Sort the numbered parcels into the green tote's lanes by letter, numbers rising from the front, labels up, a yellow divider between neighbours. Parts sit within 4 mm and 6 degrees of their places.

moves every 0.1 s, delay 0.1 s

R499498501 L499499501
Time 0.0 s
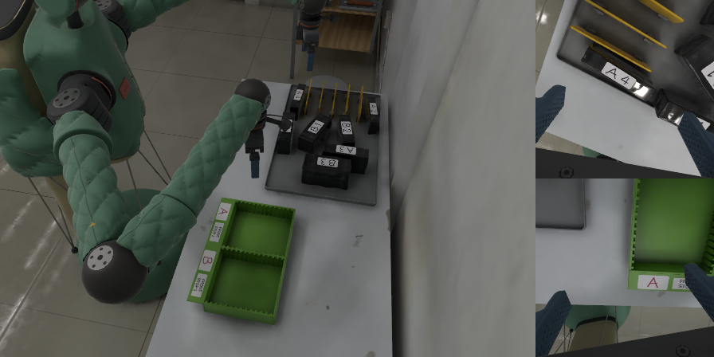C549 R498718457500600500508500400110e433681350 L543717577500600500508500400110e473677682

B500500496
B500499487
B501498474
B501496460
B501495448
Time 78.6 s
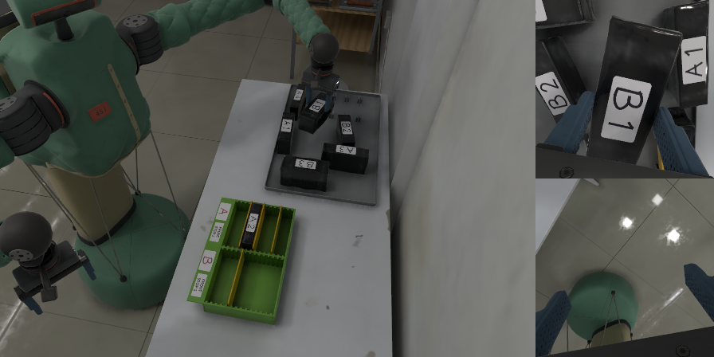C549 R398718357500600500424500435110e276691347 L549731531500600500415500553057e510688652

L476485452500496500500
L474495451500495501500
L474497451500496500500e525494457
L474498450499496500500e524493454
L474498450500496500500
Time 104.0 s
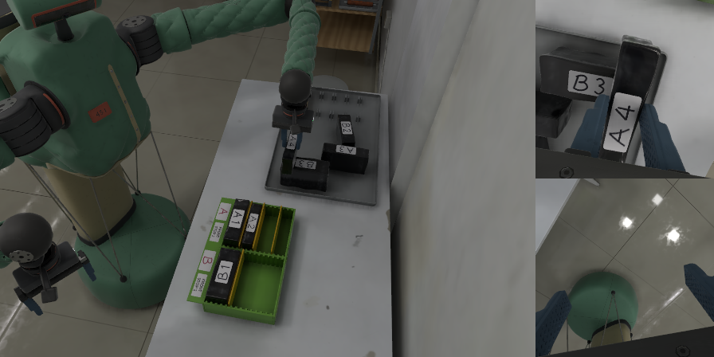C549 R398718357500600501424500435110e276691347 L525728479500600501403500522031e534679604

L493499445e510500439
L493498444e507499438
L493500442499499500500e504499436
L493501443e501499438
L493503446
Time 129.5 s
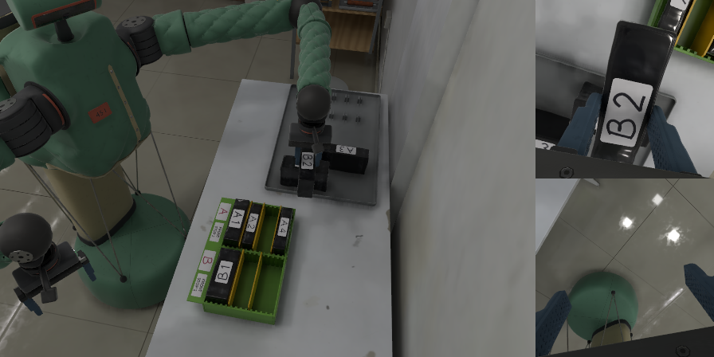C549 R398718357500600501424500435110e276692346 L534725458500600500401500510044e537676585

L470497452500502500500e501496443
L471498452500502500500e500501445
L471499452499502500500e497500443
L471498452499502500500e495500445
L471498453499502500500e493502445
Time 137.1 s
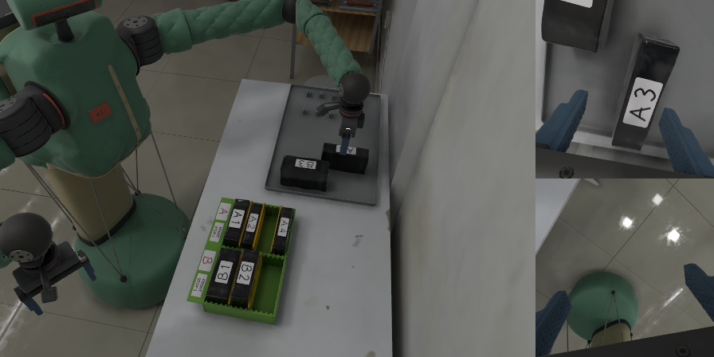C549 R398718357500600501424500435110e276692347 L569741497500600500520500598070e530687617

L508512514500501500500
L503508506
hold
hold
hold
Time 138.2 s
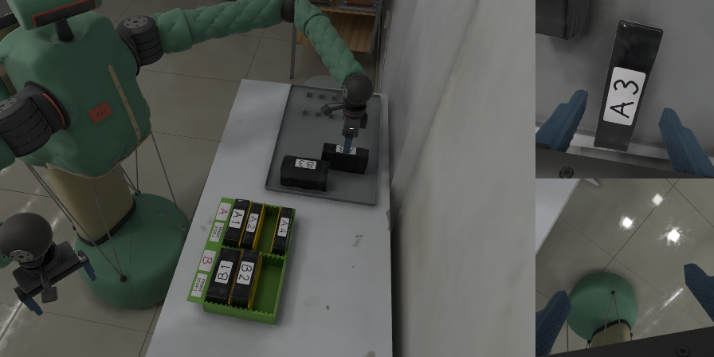C549 R398718357500600501424500435110e276692347 L572746501500600500521500598070e529688621

hold
L500504501
L500510501
L500515501
L500517501
L499516501
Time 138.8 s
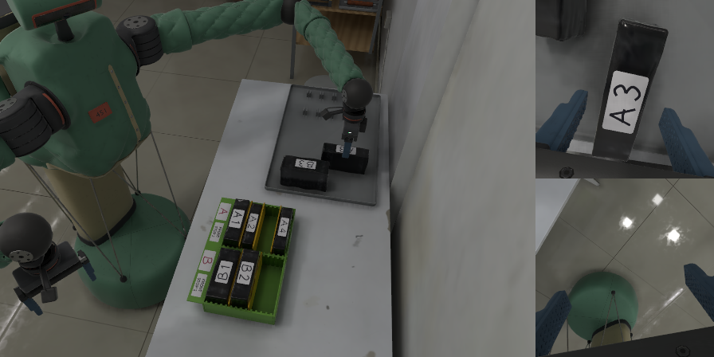C549 R398718357500600501424500435110e276692347 L572751501500600500521500598070e529690620

L499513501
L499506501
hold
hold
L500498501500500500463
hold
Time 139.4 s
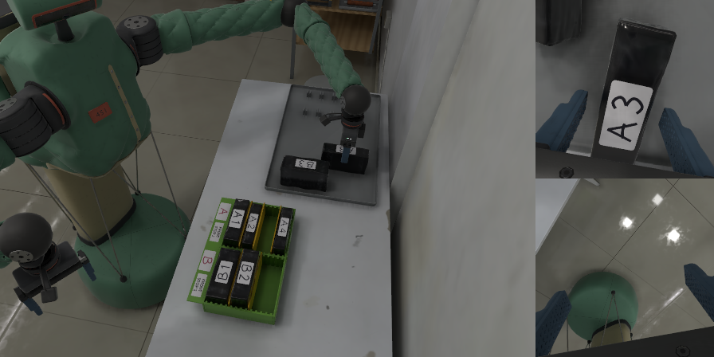C549 R398718357500600501424500435110e276692347 L572756501500600500521500598070e529692620

L500499501
hold
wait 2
L500498501500500500490
L500492501
L500483501
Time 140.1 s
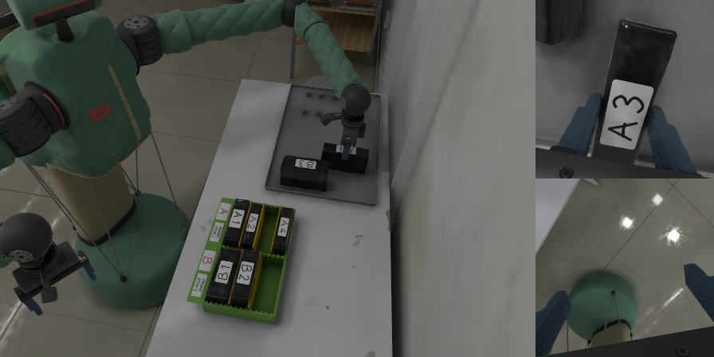C549 R398718357500600501424500435110e276692347 L572755501500600500521500598044e529692620

L499469501e501488497
L499457501e501484497
L499446501e501482496
L497443499500499500500e502480492
L489453489500497500500
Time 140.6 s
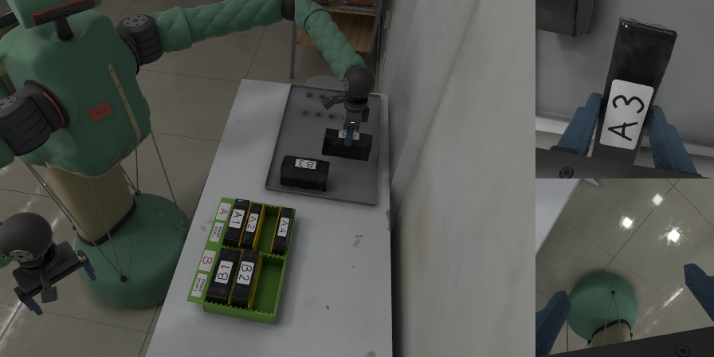C549 R398718357500600501424500435110e275691347 L572736501500600500521500598044e529686620

L481466479500494500500
L479482477500488500500
L480489479500483500500
L478494478500480500500
L476495476500480500500e507494477
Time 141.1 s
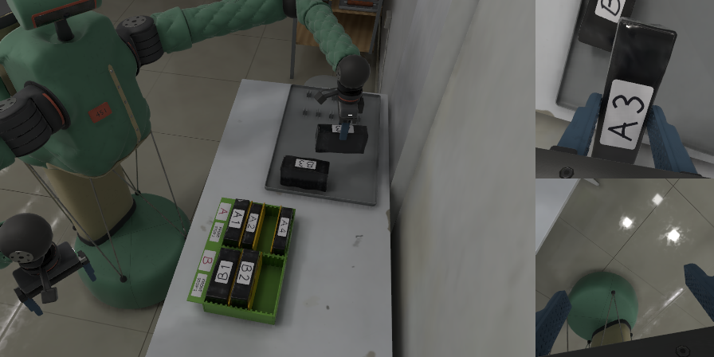C549 R398718357500600501424500435110e276692347 L563724491500600500502500600044e531680614

L475497474500480500500e507494476
L474497472500481500500e508497472
L472498470499481500500e508499470
L471499469499480500500e507496471
L472499470500480500500
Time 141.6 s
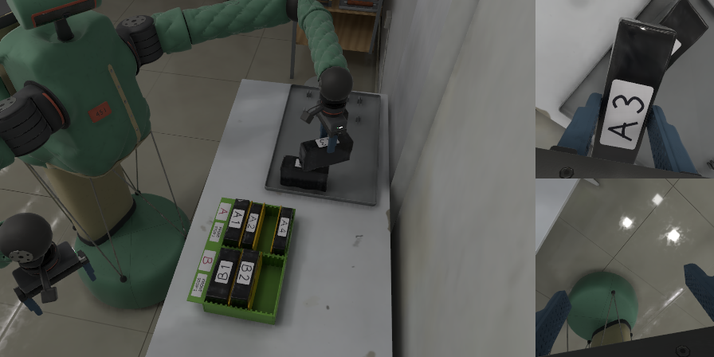C549 R398718357500600501424500435110e276691347 L550724476500600500467500594044e534677603

L472498470500480501500
L472498471500481501500
L471498471499481500500e505497466
L471498470499480500500e504495465
L472498470500480500500e503494464
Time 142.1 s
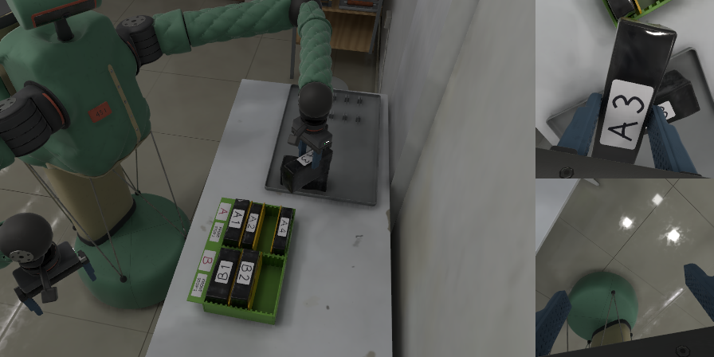C549 R398718357500600501424500435110e276691347 L535724460500600500436500577044e536675588

L472499470500480500500
L472498470500480500500
L474498473499481500500
L476500475499480500500
L479501478500480500500e499495468
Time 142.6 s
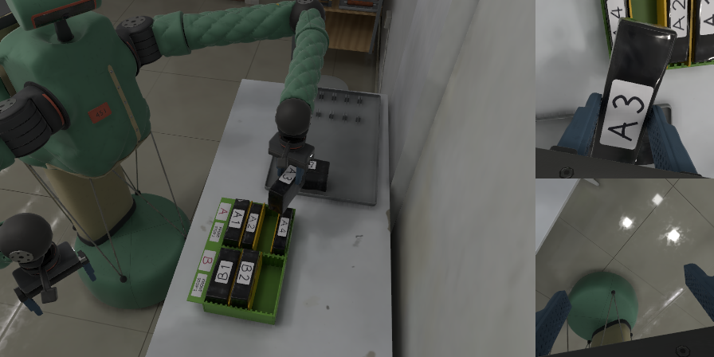C549 R398718357500600501424500435110e276691346 L521724444500600500413500550044e537672571

L479502479500480500500
L481503480500483500500
L480507480499486500500
L482511482500492500500
L485515485500497500500
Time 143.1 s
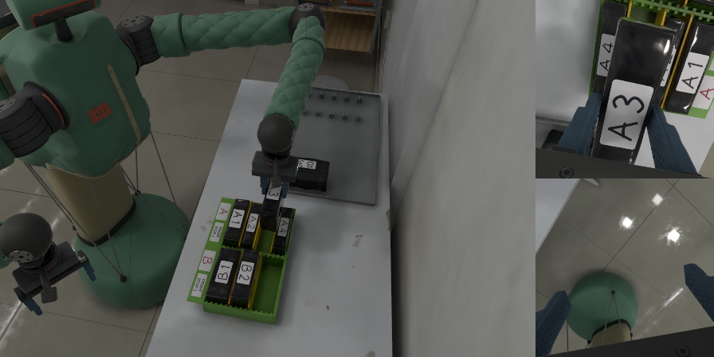C549 R398718357500600501424500435110e276691346 L511727433500600500402500521044e537670558

L490513491
L496509497
L499503501
hold
hold
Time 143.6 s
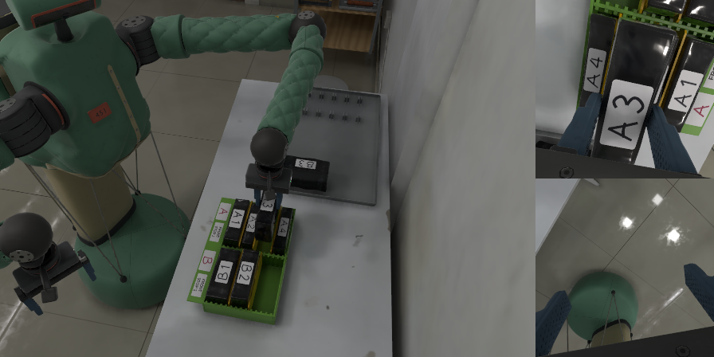C549 R398718357500600500424500435110e276691346 L508733430500600500402500520044e536674553

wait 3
L499497502
hold
hold
L499498501
hold
L499499501
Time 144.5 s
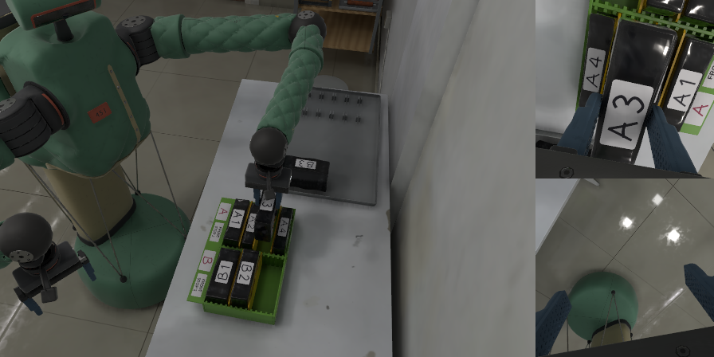C549 R398718357500600501424500435110e276691346 L507732430500600500402500520044e536673553

L500504501e500503496
L500510502e500505495
L500513502
L500514501
L500512501
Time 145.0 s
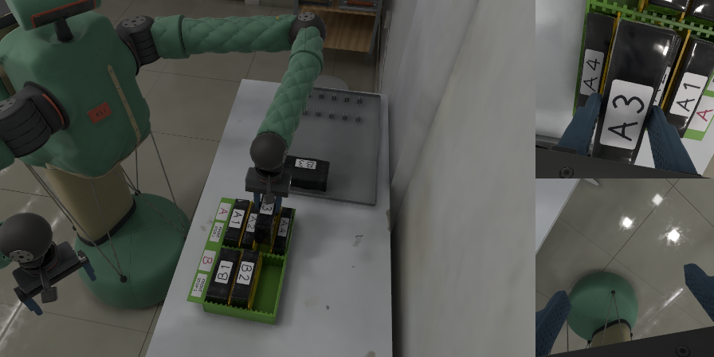C549 R398718357500600501424500435110e276691346 L508737430500600500402500520044e537675553

L500511501499500500500
L499514502
L499519502
L500523501e500513492
L500526501e500514492
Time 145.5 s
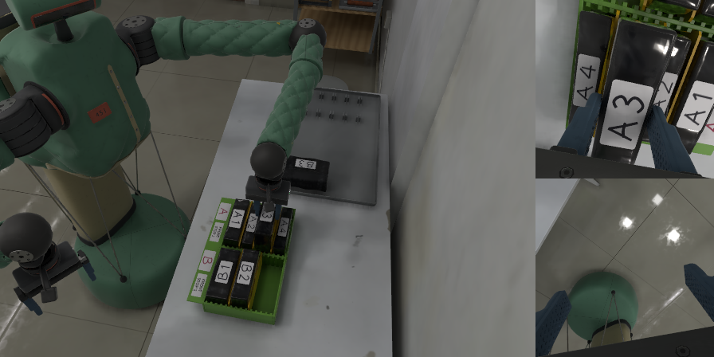C549 R398718357500600500424500435110e276691346 L508746430500600500402500520044e537680553

L499522501
L499514502
L500506501
hold
hold
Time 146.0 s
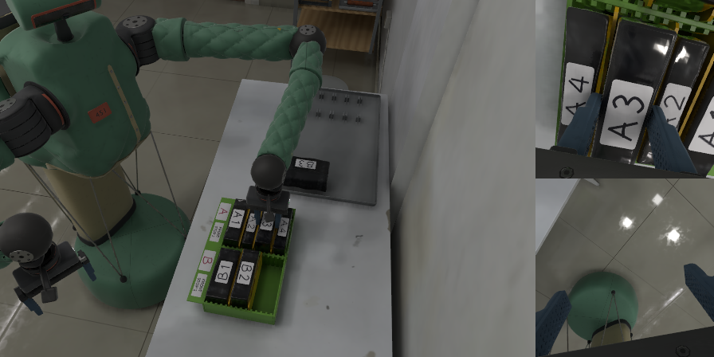C549 R398718357500600501424500435110e276691346 L508755430500600500402500520044e537684552

hold
L499499502500500500513
hold
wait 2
L500497501
L500492501
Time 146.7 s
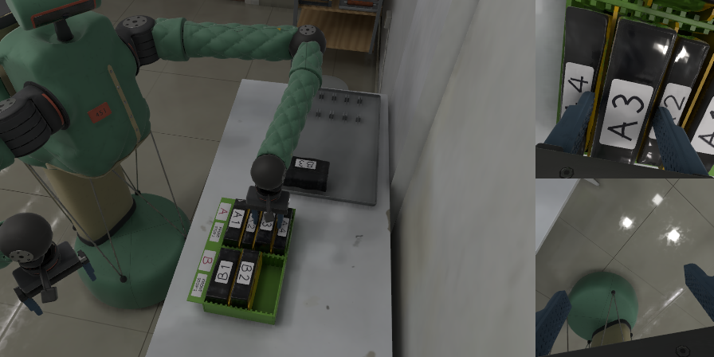C549 R398718357500600501424500435110e276691346 L508755430500600500402500520057e537684552

L500484501
L502473505
L505466511500501500500e500486508
L509469517500505500500e500486513
L511477522500509500503e501492519
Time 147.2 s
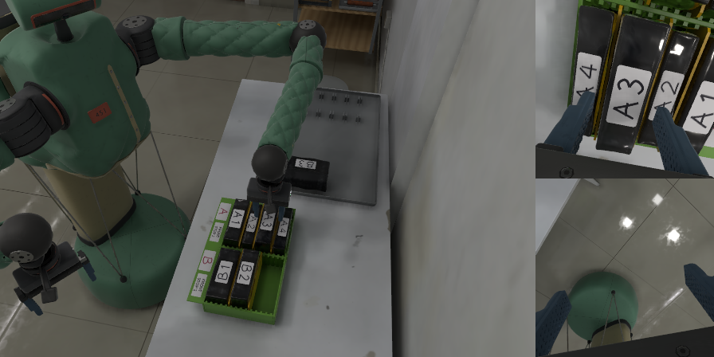C549 R398718357500600501424500435110e276691346 L509746431500600500402500521057e537680554

L510487521500514500500e501498517
L509492518500518500506
L508495517500519500500
L508495517500519500500
L509495519500519500500
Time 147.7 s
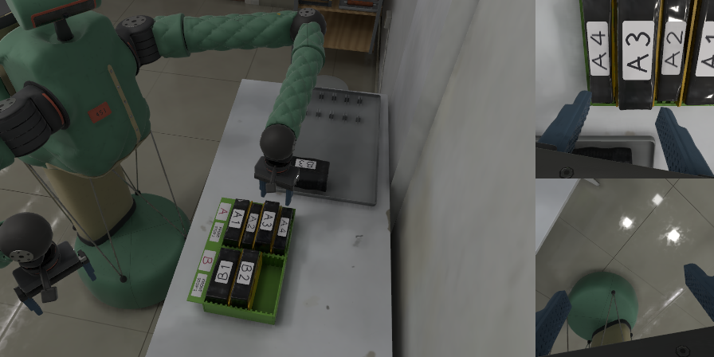C549 R398718357500600501424500435110e276691346 L514739441500600500410500544063e538677565

L510496521500519500505
L511497522500519500500e500502518
L512498523500519500500e499501518
L512498524500519500500
L512499524500519500504
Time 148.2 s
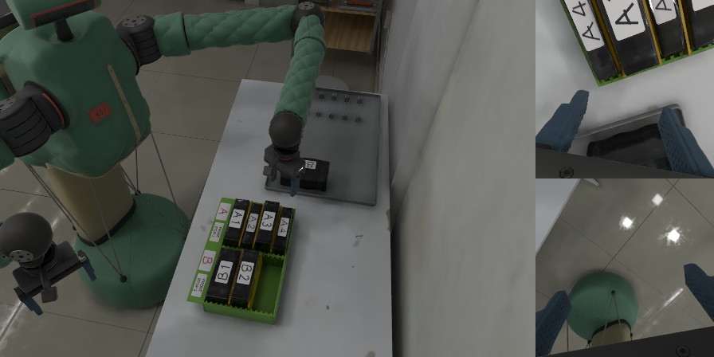C549 R398718357500600500424500435110e276691346 L519738451500600500431500572068e538678576

L512498524500520500500
L512499524500519500503
L512500523500519500500
L511500522500519500500e498502517
L510500521500519500500
